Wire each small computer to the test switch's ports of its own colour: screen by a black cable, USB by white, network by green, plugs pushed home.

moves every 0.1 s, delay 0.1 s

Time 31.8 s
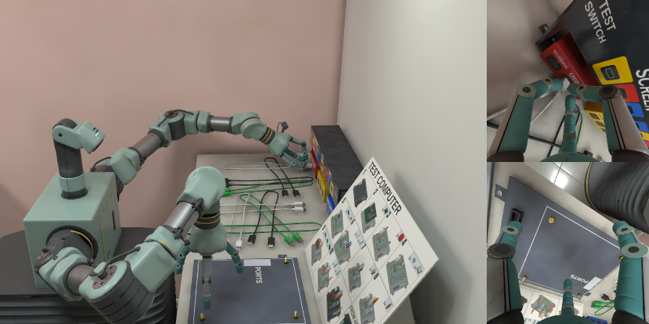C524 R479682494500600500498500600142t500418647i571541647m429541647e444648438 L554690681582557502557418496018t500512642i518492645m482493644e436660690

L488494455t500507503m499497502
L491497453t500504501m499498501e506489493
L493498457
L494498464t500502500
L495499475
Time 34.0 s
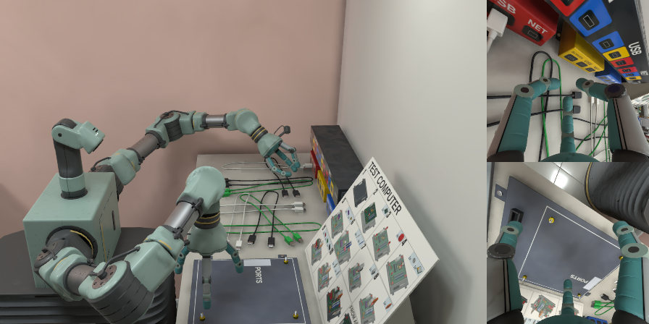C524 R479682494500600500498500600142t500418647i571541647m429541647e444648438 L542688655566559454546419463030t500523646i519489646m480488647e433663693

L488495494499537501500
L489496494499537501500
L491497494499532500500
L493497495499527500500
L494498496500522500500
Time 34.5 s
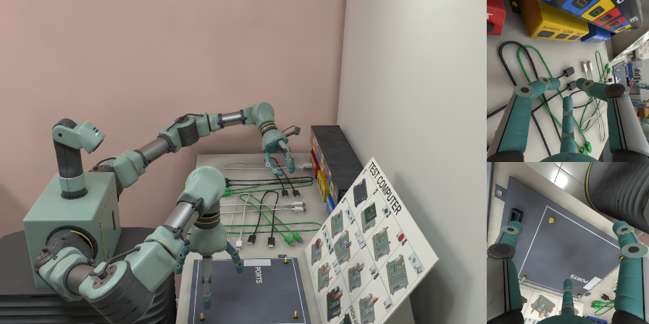C524 R479682494500600500498500600142t500418647i571541647m429541647e444648438 L537687653535559428526419447030t500523646i520489646m480488647e447664683

L494499492500516500500
L493503488500511500500
L493506488
L495507490
L498504494
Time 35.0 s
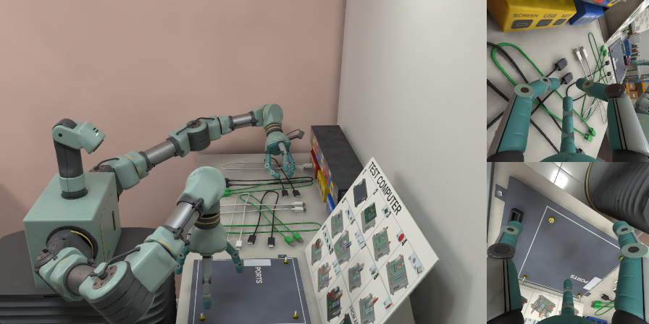C524 R479682494500600500498500600142t500418647i571541647m429541647e444648438 L534689649517559421512419443030t500523646i520489646m480488647e458664673

hold
L499499498500500500500
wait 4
L498499499
hold
L497499500
hold
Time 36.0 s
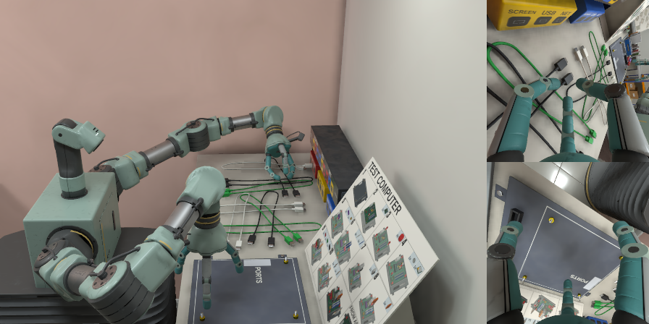C524 R479682494500600500498500600142t500418647i571541647m429541647e444648438 L534690648517559421513419443030t500523646i520489646m480488647e457664674

hold
L498499499
hold
L498500496
L498501489
L498504481500499500500
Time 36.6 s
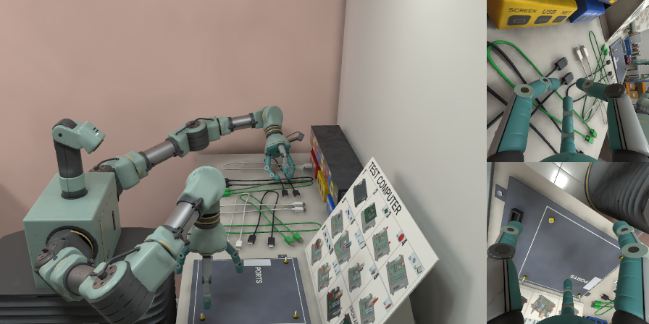C524 R479682494500600500498500600142t500418647i571541647m429541647e444648438 L534690648517559421513419443030t500523646i520489646m480488647e457664674

L498506473
L498508471500498500500
L498508475
L498509482
L498509490500499500500
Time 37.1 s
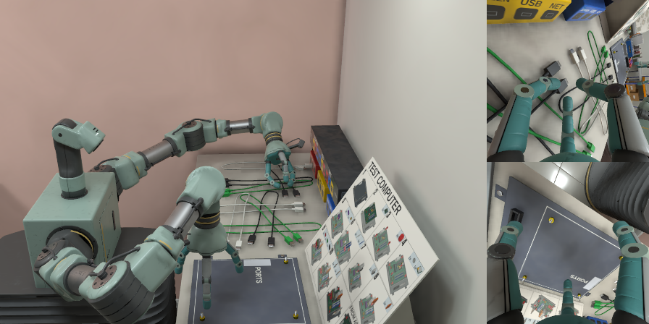C524 R479682494500600500498500600142t500418647i571541647m429541647e444648438 L534693638518559421514419443030t500523646i520489646m480488647e453666679

L498508494
L497505498
L496502499
L494499500
L495501500i501499500
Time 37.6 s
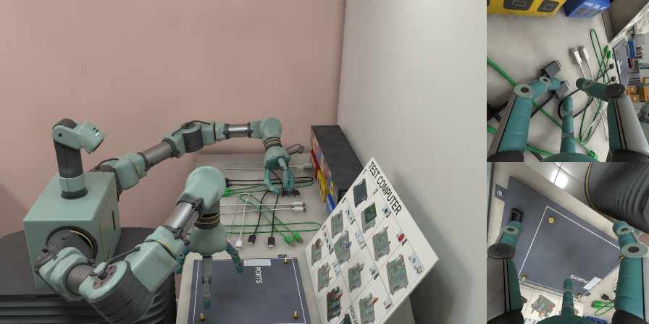C524 R479682494500600500498500600142t500418647i571541647m429541647e444648438 L533696635519559421514419443030t500523646i520489646m480488647e452668680

L498504500
L501508500t500498500i499500500m501501500
Lt500495498i492504497m507504497
L501504499t500488495i483509492m517508492
L500503499t500480490i474513484m526512484
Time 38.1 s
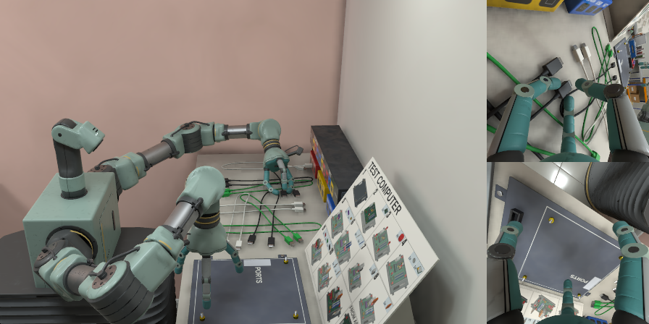C524 R479682494500600500498500600142t500418647i571541647m429541647e444648438 L533698636519559421514419443025t500521646i518491646m481492646e451669681

Lt500482490i475513483m526512483
Lt500491495i477509486m524508486
Lt500499500i482505491m519503491
Lt500502503i486502495m515501495
Lt500495498i478507488m523505488
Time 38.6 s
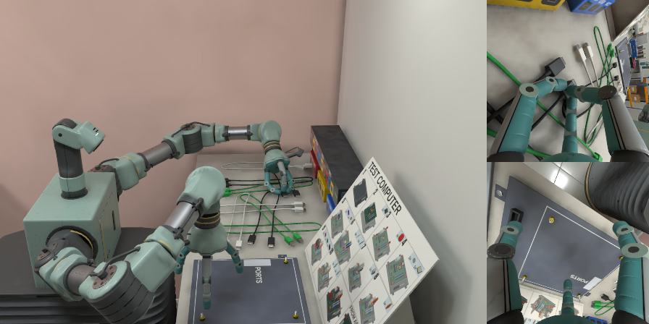C524 R479682494500600500498500600142t500418647i571541647m429541647e444648438 L533699635519559421514419443008t500506639i514498643m485499643e451670681

Lt500491495i473509483m527508483
L499496499t500490494i472510482m528508482
L499493499
L499488499t500491495
L499485500m528508482
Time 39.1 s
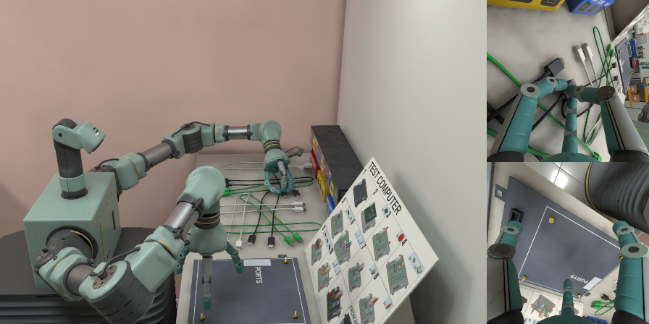C524 R479682494500600500498500600142t500418647i571541647m429541647e444648438 L533699635519559421514419443007t500505640i514498644m485499644e451669681

L499481500
L499479500
L499483499
hold
hold
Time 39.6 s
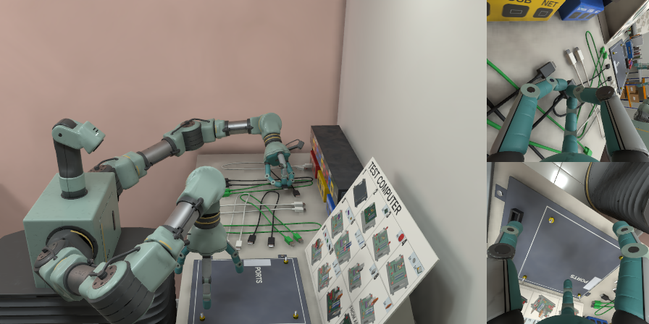C524 R479682494500600500498500600142t500418647i571541647m429541647e444648438 L533692636519559421514419443007t500505640i514498644m485499644e452666679

hold
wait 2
L500497505500495500500
L501494513500489500500
L505489526500483500500
L507486535500478500500
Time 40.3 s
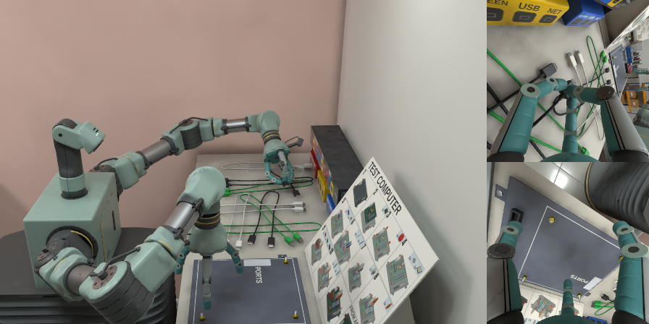C524 R480682494500600500498500600142t500418647i571541647m429541647e444648438 L534690638525559423519419444007t500505640i514498644m485499644e450666681

L508485537500472500500
L507487533500468500500
L506487530500465500500
L507487529500464499500
L508485532500464499500e476488512
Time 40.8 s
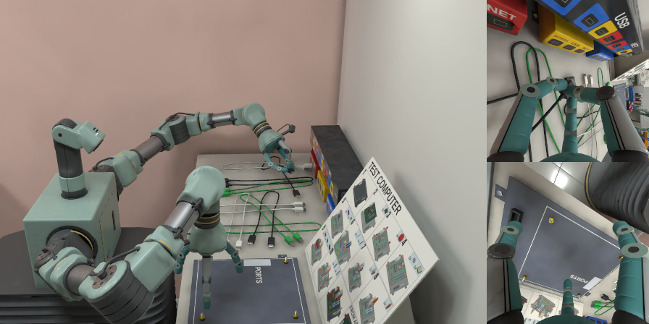C524 R479682494500600500498500600142t500418647i571541647m429541647e444648438 L539685654555559441541420457007t500505640i514498644m485499644e439665690

L509485534500464500500
L509484536500464500500
L510485536500464500500
L510485534500465500500
L510486531500468500500
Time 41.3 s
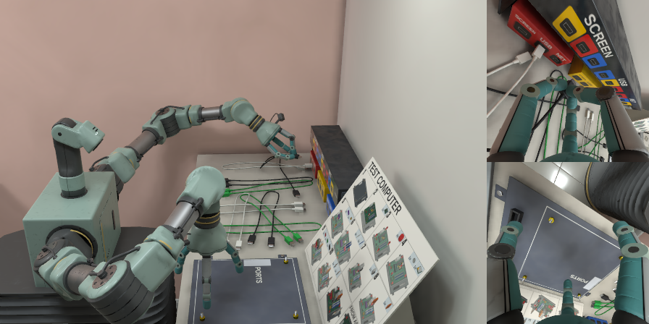C524 R479682494500600500498500600142t500418647i571541647m429541647e444648438 L544680670577559478557419484007t500505640i514498644m485499644e430659693

L509487525500472500500
L509490519500477500500
L513493513500485500500
L517495509
L516498505
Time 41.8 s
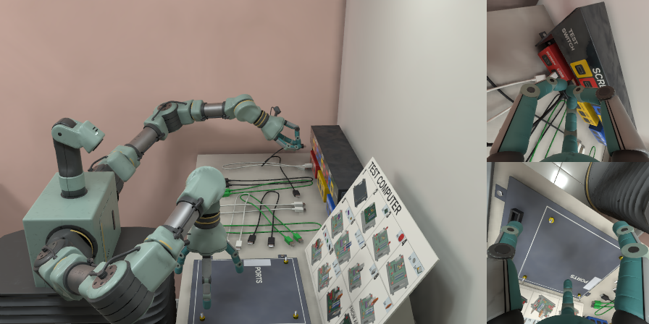C524 R479682494500600500498500600142t500418647i571541647m429541647e444648438 L549675680580559506559419504007t500505640i514498644m485499644e433653690

L512498502
L506498500
hold
hold
hold
hold
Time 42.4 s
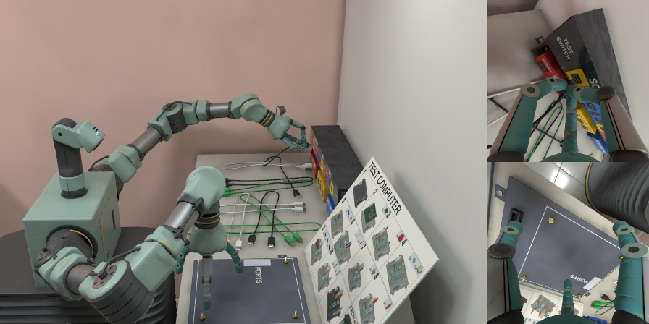C524 R479682494500600500498500600142t500418647i571541647m429541647e444648438 L554675681580559506559420505007t500505640i514498644m485499644e437652687

hold
L500498499
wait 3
L500498500
L502498500501500500500
L503499500
L503499499
